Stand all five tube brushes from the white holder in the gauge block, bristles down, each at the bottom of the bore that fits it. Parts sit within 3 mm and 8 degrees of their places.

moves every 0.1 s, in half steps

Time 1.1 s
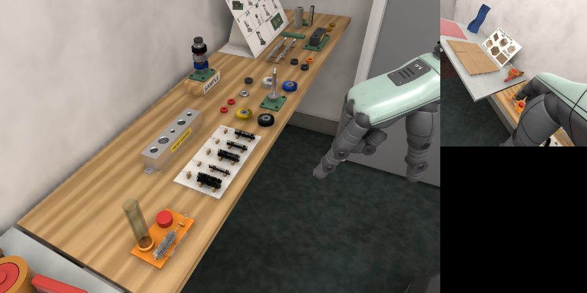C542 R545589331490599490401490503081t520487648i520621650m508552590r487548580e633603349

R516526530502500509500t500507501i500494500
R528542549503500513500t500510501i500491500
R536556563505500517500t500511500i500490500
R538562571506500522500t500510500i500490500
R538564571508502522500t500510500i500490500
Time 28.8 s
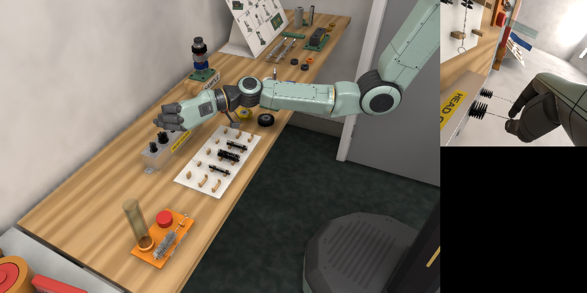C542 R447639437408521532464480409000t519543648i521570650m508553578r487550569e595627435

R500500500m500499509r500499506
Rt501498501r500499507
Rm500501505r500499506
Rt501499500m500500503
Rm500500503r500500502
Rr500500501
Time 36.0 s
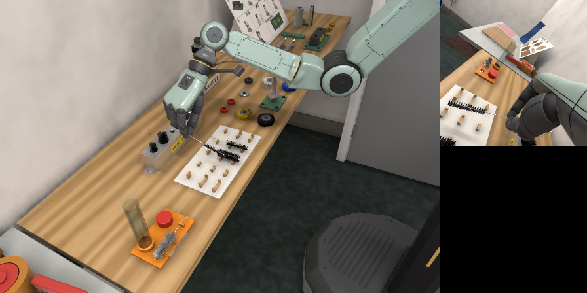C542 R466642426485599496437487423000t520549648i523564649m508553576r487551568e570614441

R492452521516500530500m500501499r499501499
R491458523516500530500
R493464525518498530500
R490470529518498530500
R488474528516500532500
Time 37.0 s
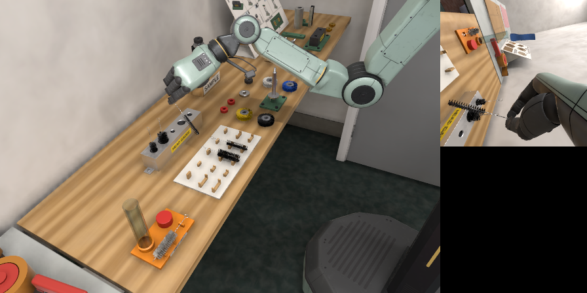C542 R458625441435572523448480417000t520549648i523564649m508554575r486551567e585623440

R490494520516500532500
R488496518518500532500
R489500514518500532500
R492504510518498532500
R494508507518498532500
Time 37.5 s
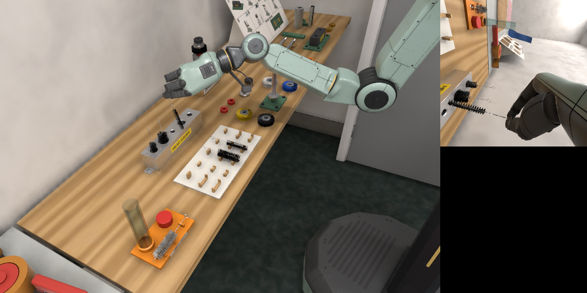C542 R454623446415542533456479413000t520549648i523564649m508554575r486551567e594627438

R495510505516500532500t502508498
R498510502513500525500
R500510500510500519500
R500508500508500512500
hold
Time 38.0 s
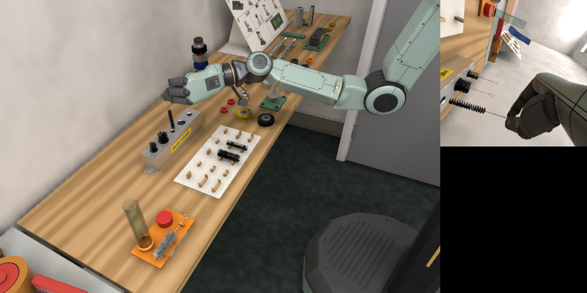C542 R454625447410522537459480411000t520549648i523564649m508554575r486551567e600628437

hold
R500506502500500502500
R498512502501500504500
R500514502
R500516500
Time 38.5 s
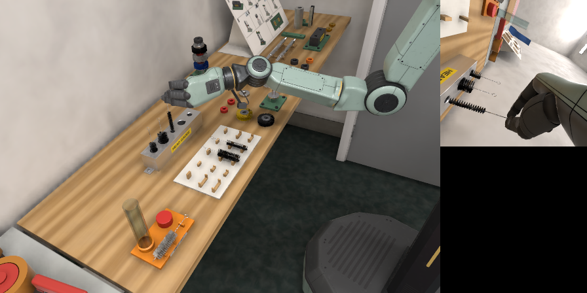C542 R453627447409520537459480411000t520549648i523564649m508554575r486551567e600628437

R500518500
R500520500
R500524500
R500528500
R500528500
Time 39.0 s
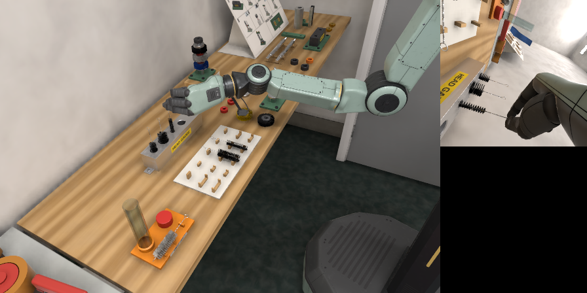C542 R453633447409520537460480411000t520549648i523564649m508554575r486551567e601629437

R502526500
R502520500
R500518500
R500512500
R500508500
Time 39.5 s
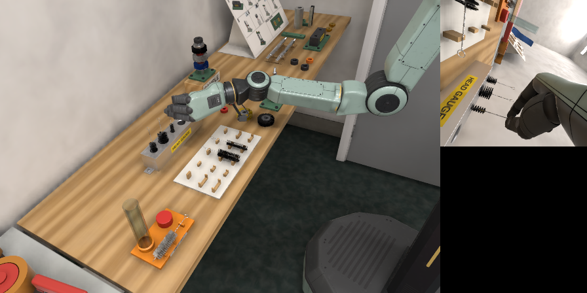C542 R453639447409520537460480411000t520549648i523564649m508554575r486551567e601629436

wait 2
R500502498t502506498i501494498
R502502498t500502499i500498499
Rt500499500i500501500
hold
Rt500499500
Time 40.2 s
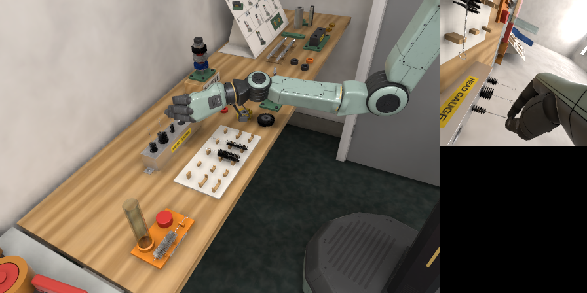C542 R454639447409520537459480411000t519547648i523566650m508554575r486551567e601629436

Rt501499500i500501500
Rt501497500i500503500
Rt500493500i499506500m500498503r500499504
R502498498498500498500i499506500m500499505r500499506
R511498496495498493500m500499510r500499507
R520496492492498488500r500499507
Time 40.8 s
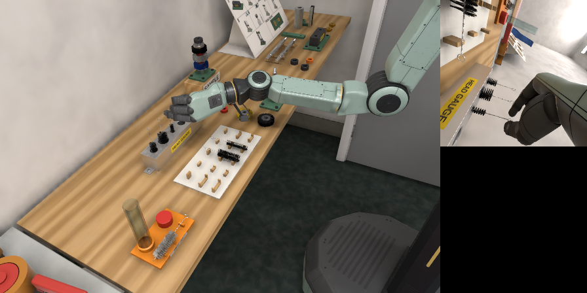C542 R455639446410523536460480411003t519540648i522572650m508552581r486550573e602629436

R529494490488498481500i499501501m500500504r501499506
R533494487483498476500t500499501m500500503r501499504
R533496489481498472500r500499502
R531498488480496469500m499500503r500499501
R529500490478496469500m499500503
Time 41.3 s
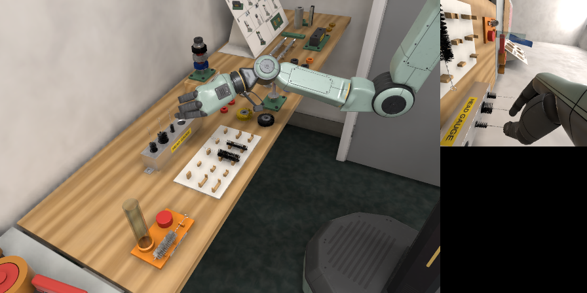C542 R464639443417548528457475413005t519539649i521574651m508552588r486548579e605630436

R525504489478498467500
R521506488478496467500
R517508489478496467500
R512512492478496467500
R509516494478496469500
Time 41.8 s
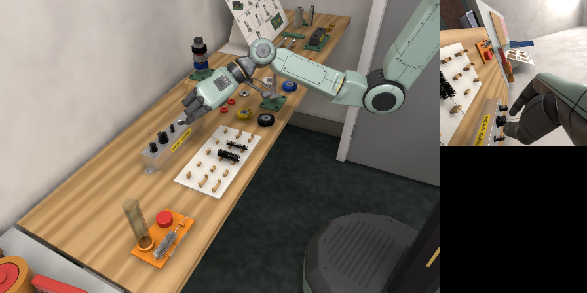C542 R470642439434573514452472417005t519539649i521573651m508552590r487548579e599628438

R508516493478496469500
R507516495480496467500
R506518499480496467500
R504520501478496469500
R502522502478496469500
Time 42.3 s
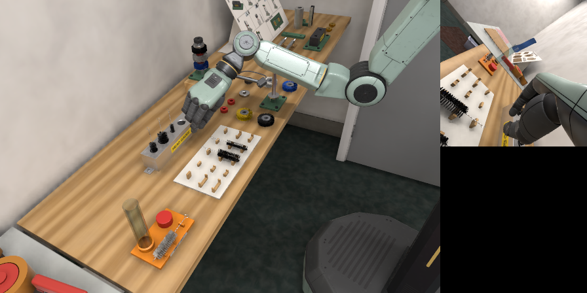C542 R473648437461592493445471422005t519539649i521573651m508552590r487548579e588624443

R499522504478496467500
R498520502480496467500
R498520502480498469500
R497520503480498469500
R497518505480496469500
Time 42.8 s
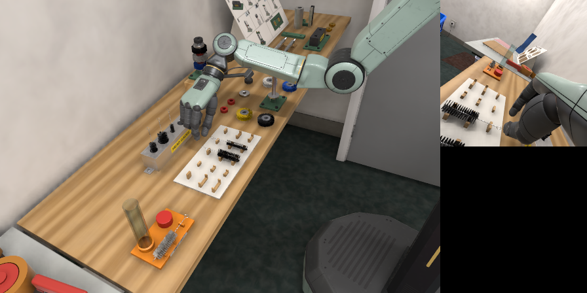C542 R474655437491596473439473426005t519539649i521573651m508552590r487548579e575616450

R495514503483496474500
R496510501490498481500
R500504502496500491500
hold
hold
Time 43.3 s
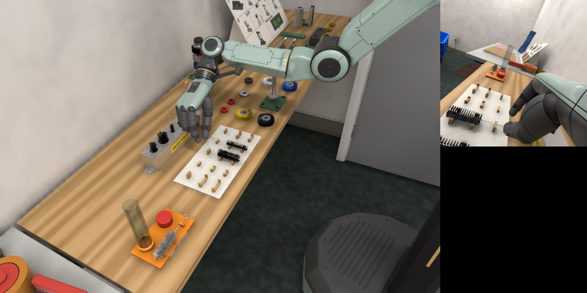C542 R474657437505593463436475427005t519539649i521573651m508552590r487548579e567610453

R500500500
hold
hold
R498502500
hold
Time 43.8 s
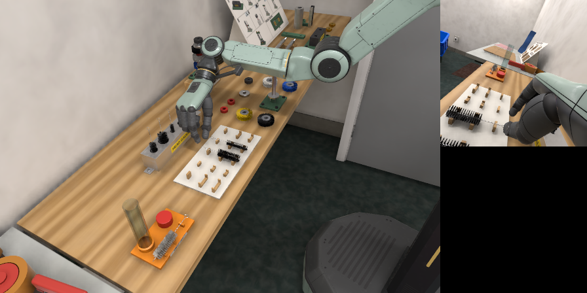C542 R474657437505593464436475427005t519539649i521573651m508552590r487548579e567610453

hold
R500502500
R501514496498500502500
R501526494
R501530494
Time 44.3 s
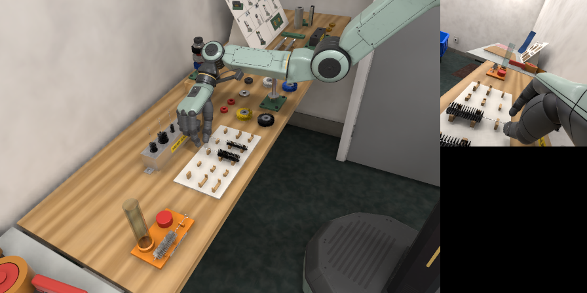C542 R474661436504593463437474427005t519539649i521573651m508552590r487548579e567610453

R501526494
R501518496
R500510498
R500506500
R500502500
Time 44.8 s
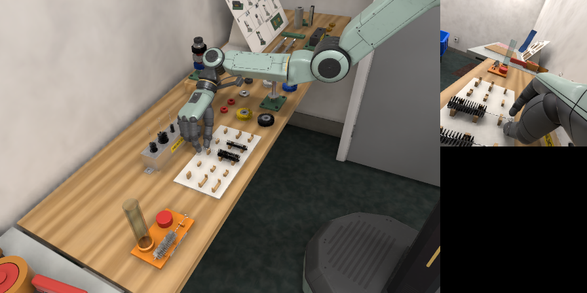C542 R474665436504593463437474427005t519539649i521573651m508552590r487548579e567610453

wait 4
R502498500
hold
hold
hold
Rt500505500i501495500
Rt500506500i501494500
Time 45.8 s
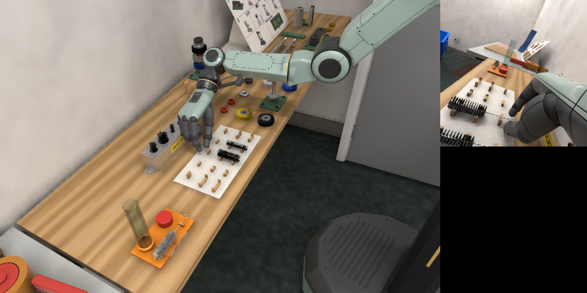C542 R474665436504593463437474427001t519541649i521571651m508552590r487548579e567610453

Rt500506500i501493500
Rt500506500i501493500
Rt500506500i501494500
Rt500504499i500495499m500500499
Rt501507497i501492497m500500497r500500498
